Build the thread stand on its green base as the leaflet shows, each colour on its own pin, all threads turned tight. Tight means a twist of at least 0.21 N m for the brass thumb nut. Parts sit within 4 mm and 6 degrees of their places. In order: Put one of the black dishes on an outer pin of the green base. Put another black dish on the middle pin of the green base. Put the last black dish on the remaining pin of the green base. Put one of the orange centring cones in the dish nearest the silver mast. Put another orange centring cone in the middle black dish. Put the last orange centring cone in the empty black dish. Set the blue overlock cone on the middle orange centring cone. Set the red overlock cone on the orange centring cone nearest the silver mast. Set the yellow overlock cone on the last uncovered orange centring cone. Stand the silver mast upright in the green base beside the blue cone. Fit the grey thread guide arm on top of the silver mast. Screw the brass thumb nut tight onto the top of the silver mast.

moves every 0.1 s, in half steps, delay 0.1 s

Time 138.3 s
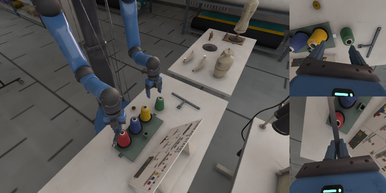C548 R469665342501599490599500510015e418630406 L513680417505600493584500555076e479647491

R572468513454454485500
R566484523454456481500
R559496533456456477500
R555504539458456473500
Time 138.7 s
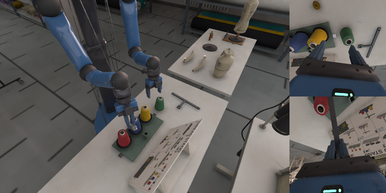C548 R485657344519589460590500544015e418635417 L513680417505600493584500555076e479647491

R549512547461458467500
R543516553463458465500
R535520559467462463500
R525524554473468466500
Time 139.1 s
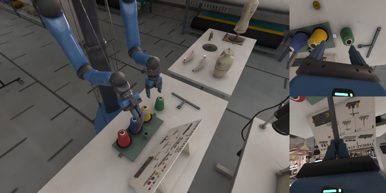C548 R497659354553566447571500571015e405644431 L513680417505600493584500555076e479647491

R511528536482480476500
R504528518492490488500
R502518506
L500500500
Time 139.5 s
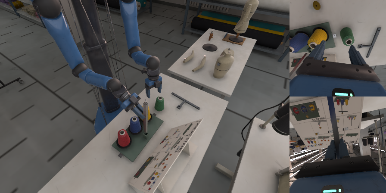C548 R500665362572547449558500581015e394647439 L513680417505600493584500555076e479647491

hold
hold
hold
hold
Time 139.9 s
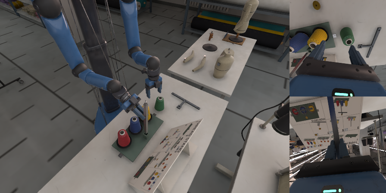C548 R500666362572547449558500582015e394647439 L513680417505600493584500555076e479647491

R498498500
hold
R498498502
hold
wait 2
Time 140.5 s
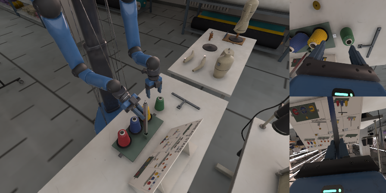C548 R500666362572547449558500581015e394647439 L513680417505600493584500555076e479647491

R500502500
R500506500
R500508502
R500510502
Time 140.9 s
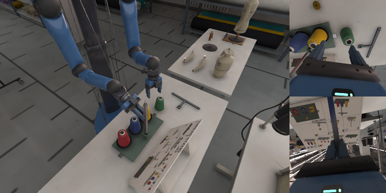C548 R500667362572547449558500581015e394647439 L513680417505600493584500555076e479647491

R500510502
R500510500
R498510500
R498508500
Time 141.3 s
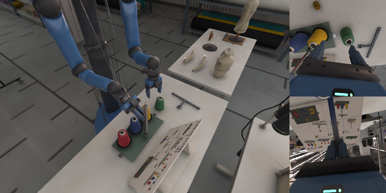C548 R500669362572547449558500581015e394647440 L513680417505600493584500555076e479647491

R500510502
R500510502
R500510500
R498510500
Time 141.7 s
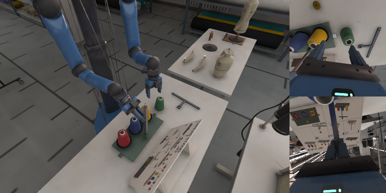C548 R500672362572547449558500581016e394647440 L513680417505600493584500555076e479647491

R498508500
R500510500
R500510500
R500510500
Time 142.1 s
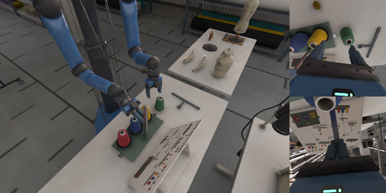C548 R500674362572547449558500582015e394647440 L513680417505600493584500555076e479647491

R498510502
R498508502
R500510500
R500510500
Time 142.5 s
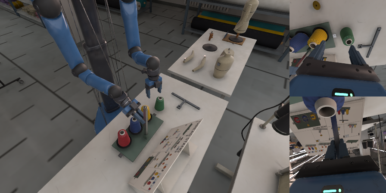C548 R500677362572547449558500581015e394648440 L513680417505600493584500555076e479647491

R500508500
R498510500
R498510500
R498510500
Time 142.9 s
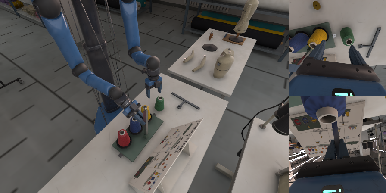C548 R500679362572547449558500582015e394647440 L513680417505600493584500555076e479647491

R500510500498500500500
R500510500
R498514500
R498518500
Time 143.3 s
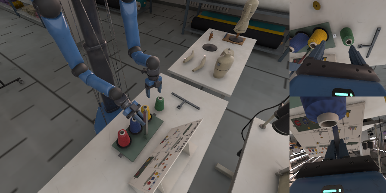C548 R500680362572547449558500582016e394647440 L513680418505600493584500555076e479646491

R500500498
hold
hold
hold
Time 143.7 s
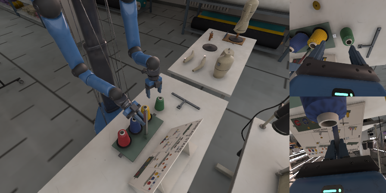C548 R500680362572547449558500582016e394648440 L513680417505600493584500555076e479647491

R498500502
hold
R498500500500500500525 L510504502500492500468
L526512508500478500500
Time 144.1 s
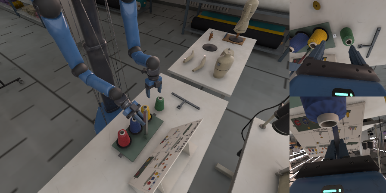C548 R500680362572547449558500582015e394648440 L513680417505600493583500556076e479647491

L544522515502460502500
L560530521502446502500
L570532523502438502500
L572534525502436502500
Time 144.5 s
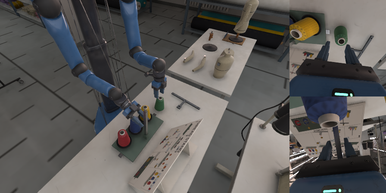C548 R500680362572547449558500582040e394648440 L524686421506600496560500580045e481646491

R496494504 L572534523500436502500
R486484512 L570534523500434502500
R478472516 L570534523500434502500
R474462518 L570534523500436502500
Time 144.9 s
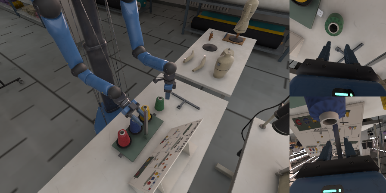C548 R498678364572547449558500582040e392648441 L540693426504600499515500599044e487645489

R478462516 L570534525500436502500
R488470508 L570534523500436502500
R498480502 L570534521500436502500
L572534521500436502500
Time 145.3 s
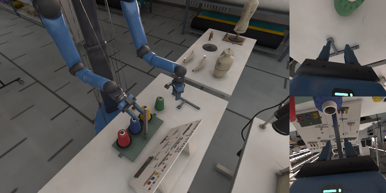C548 R494671366572547449558500582040e388648444 L555701431502600501466500594044e495642486

L568534521498440502500
L558536519498446500500
L542534515498460500500
L524528508498478500500
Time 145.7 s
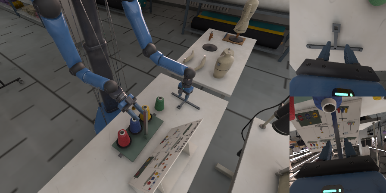C548 R494670366572547449558500582040e388648444 L569709435500600500430500571044e505638483

L510518502500490500500
L502508500
L500500500500500498500
hold
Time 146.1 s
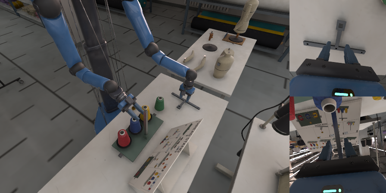C548 R494670366572547449558500582040e388648444 L572713436500600500425500566044e509636481

hold
hold
hold
R502500500
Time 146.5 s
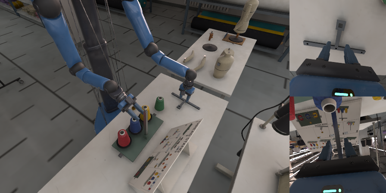C548 R494670366572547449558500582040e388648444 L571713436500600500425500566044e508636482

hold
hold
R500498500
hold
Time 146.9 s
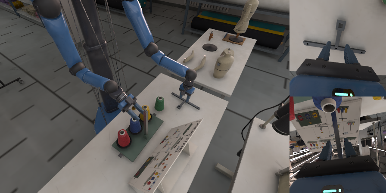C548 R495671366572547449558500582040e388648444 L571713436500600500425500566044e508636482

hold
L500514498
L500528498
L500532500
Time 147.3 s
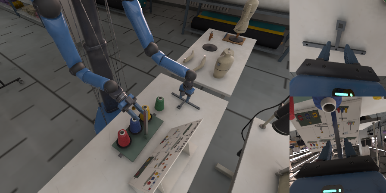C548 R495670366572547449558500582040e388648444 L571715435500600500425500566044e509636481

L500532500
L500528500
L500520500500500500460
L500512500500500500460
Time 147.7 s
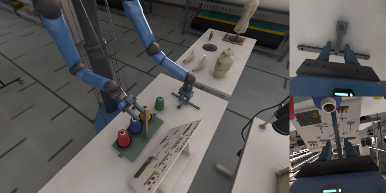C548 R495670366572547449558500582040e388648444 L571722435500600500425500566044e511634480

L500506500500500500460
hold
L500500500500500500464
hold
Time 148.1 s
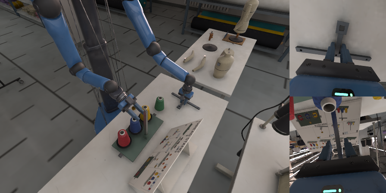C548 R495670366572547449558500582040e388648444 L571723435500600500425500566015e512633479

hold
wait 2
L496480496500506500500
L492460488500516500500
L481452470500538500500
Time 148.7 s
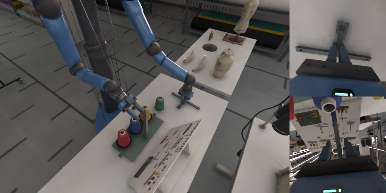C548 R495670366572547449558500582040e388648444 L571721435500600500426500567013e511634479

L471452454500558500500
L467450445500566500500
L467450445500568502500
L467452445500568502500
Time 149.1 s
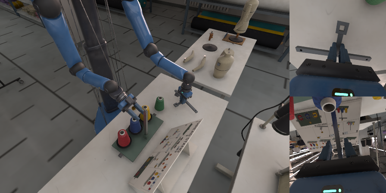C548 R495670366572547449558500582040e388648444 L566711426501600500457500590013e507636478

R500500500 L467452445500566500500
L467450445500566500500
L467450445500568500500
L469452445500568500500
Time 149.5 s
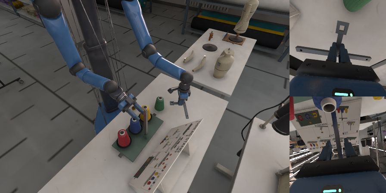C548 R495671366572547449558500582040e388648444 L558700414500600500507500600013e504635473

L467452445500568502500
L467450445500568502500
L467450445500568500500
L467450445500568500500
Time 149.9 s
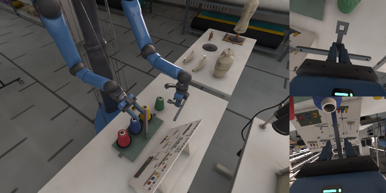C548 R495671366572547449558500582040e388648444 L551689402500600500556500583013e503631466

L467450445500568500500
L469452445500568500500
L467452445500568500500
L467450447500566502500
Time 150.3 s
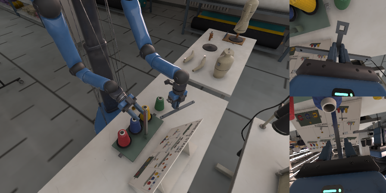C548 R495671366572547449558500582040e388648444 L544679390500600500590499544013e502627458

L467450447500566502500
L467450445498568500500
L467452445498568500500
L467450445500568500500
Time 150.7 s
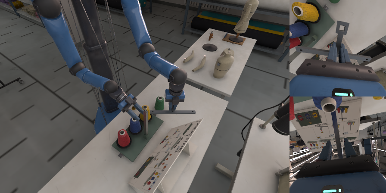C548 R495671366572547449558500582040e388648444 L536668378500600500600500494013e501620449

L467450445500566500500
L471454450500564500500
L473462454498558500500
L479482466498544500500
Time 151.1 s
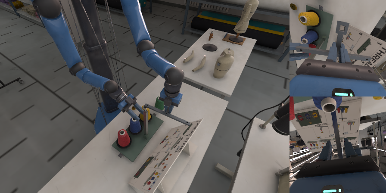C548 R495671366572547449558500582040e388648444 L529658366500600500585500447013e499610440

L486502480500528500500
L494506490500514500500
hold
L500500500
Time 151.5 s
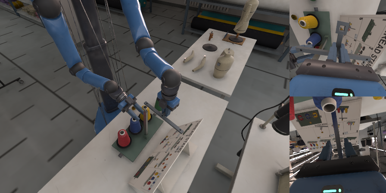C548 R495671366572547449558500582040e388648444 L526656361500600500570500428013e498605436

hold
B499500500
B492504500
B478511500
B466517500
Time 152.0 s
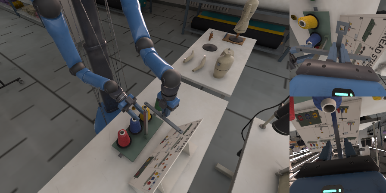C548 R494671367572547449558500582040e388648445 L526657361500600500569500428013e498605437

B460519500
B463517500
B474512500
B489505500
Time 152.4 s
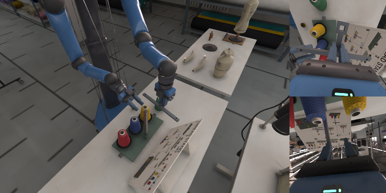C548 R492670386572546449558500582040e385648462 L523656380500600499570499428013e495605454

hold
hold
hold
hold
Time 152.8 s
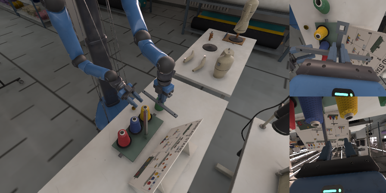C548 R491671387572547449558500582040e385648465 L523657382500600500569500428013e495605457

hold
hold
hold
hold
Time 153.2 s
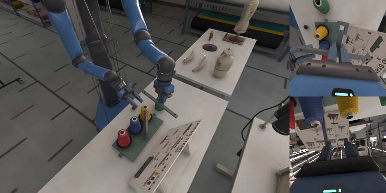C548 R491670388572546449558500582040e385648465 L523656383500600499570499428013e495605457

hold
L494484496500508500500
L488460500500516500500
L478440496500528500500
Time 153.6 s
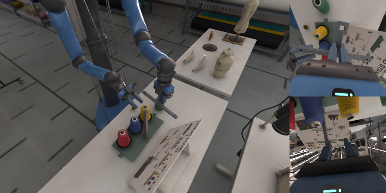C548 R491671387572547449558500582040e385648465 L522655382500600500568500426013e495605457

L470430485500540500500
L469440465500552500500
L469460449502558500500
L467472451502560500500
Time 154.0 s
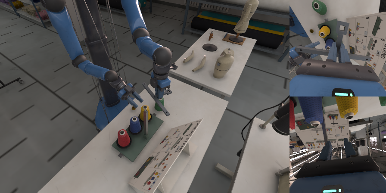C548 R491670388572547449558500582040e385648465 L517642378500600500544500410013e493599453

L463478463500560502500
L456480489498560502500
L448480513498560500500
L444494527498560500500
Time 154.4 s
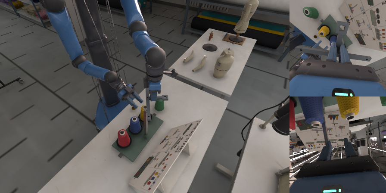C548 R491671387572547449558500582040e385648465 L508637370500600501499501400013e489589447

L445506531500558500500
L454524521502552500500
L464538507502544500500
L476536500500532500500
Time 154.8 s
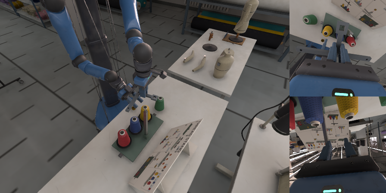C548 R491670388572547449558500582040e385648465 L497638376500600500457500410013e483601452

L486526498500520500500
L494512500
L498502502
hold
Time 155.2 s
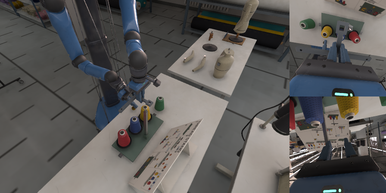C548 R491671387572547449558500582040e385648465 L493644376500600501442501418013e481604453

hold
hold
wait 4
L488498488
L478500474500500502500
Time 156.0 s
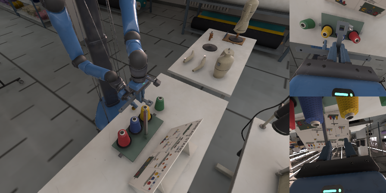C548 R491671387572547449558500582040e385648465 L493644376500600500443501418013e481604453

L476502472
L482506478
L490510488
L496514498
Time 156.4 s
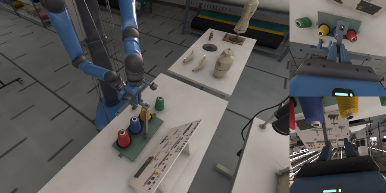C548 R491671387572547449558500582040e385648465 L489645371499600501443500418013e479597449

L500514502
L500516502
L500516500
L500516500
